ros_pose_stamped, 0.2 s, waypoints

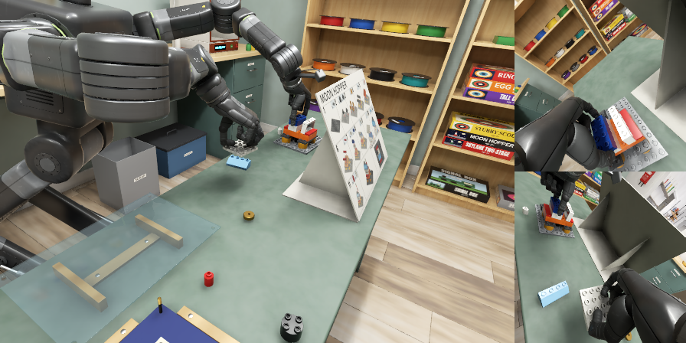R 455 -71 854, 0 1 -100, 99 13 0, 15, tips 17 25 107, 17 67 108, 7 44 65, -10 43 57, -22 41 52. L 630 217 846, 0 0 -100, -54 -84 0, 39, tips 15 -9 124, 15 -82 125, 7 -44 63, -10 -42 56, -22 -42 51. Base. Camera 492 -760 1173, 1 87 -49, 100 3 8
right_pose: {position: {x: 0.4545, y: -0.0713, z: 0.8543}, orientation: {x: -0.658, y: -0.753, z: -0.003, w: 0.000}}
right_gripper: {position: 0.0154}
right_thumb: {thumb_x: 0.0172, thumb_y: 0.0253, thumb_z: 0.1067}
right_index: {index_x: 0.0174, index_y: 0.0671, index_z: 0.1081}
right_middle: {middle_x: 0.0066, middle_y: 0.0443, middle_z: 0.0648}
right_ring: {ring_x: -0.0100, ring_y: 0.0425, ring_z: 0.0571}
right_little: {little_x: -0.0218, little_y: 0.0414, little_z: 0.0517}
left_pose: {position: {x: 0.6297, y: 0.2165, z: 0.8465}, orientation: {x: -0.959, y: 0.284, z: -0.001, w: 0.000}}
left_gripper: {position: 0.0392}
left_thumb: {thumb_x: 0.0151, thumb_y: -0.0091, thumb_z: 0.1244}
left_index: {index_x: 0.0150, index_y: -0.0820, index_z: 0.1255}
left_middle: {middle_x: 0.0066, middle_y: -0.0445, middle_z: 0.0627}
left_ring: {ring_x: -0.0103, ring_y: -0.0420, ring_z: 0.0562}
left_little: {little_x: -0.0219, little_y: -0.0419, little_z: 0.0509}
base: {forward: 0.0000, left: 0.0000, turn_left: 0.000}

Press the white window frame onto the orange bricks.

right_pose: {position: {x: 0.4432, y: -0.0938, z: 0.8541}, orientation: {x: -0.658, y: -0.753, z: 0.000, w: 0.000}}
right_gripper: {position: 0.0000}
right_thumb: {thumb_x: 0.0172, thumb_y: 0.0269, thumb_z: 0.1058}
right_index: {index_x: 0.0183, index_y: 0.0618, index_z: 0.1059}
right_ring: {ring_x: -0.0101, ring_y: 0.0428, ring_z: 0.0571}
right_little: {little_x: -0.0214, little_y: 0.0414, little_z: 0.0516}
left_pose: {position: {x: 0.6101, y: 0.1911, z: 0.8469}, orientation: {x: -0.959, y: 0.285, z: 0.000, w: -0.001}}
left_gripper: {position: 0.0238}
left_thumb: {thumb_x: 0.0161, thumb_y: -0.0275, thumb_z: 0.1225}
left_index: {index_x: 0.0165, index_y: -0.0635, index_z: 0.1234}
left_middle: {middle_x: 0.0066, middle_y: -0.0446, middle_z: 0.0628}
left_ring: {ring_x: -0.0105, ring_y: -0.0422, ring_z: 0.0561}
left_little: {little_x: -0.0212, little_y: -0.0411, little_z: 0.0514}
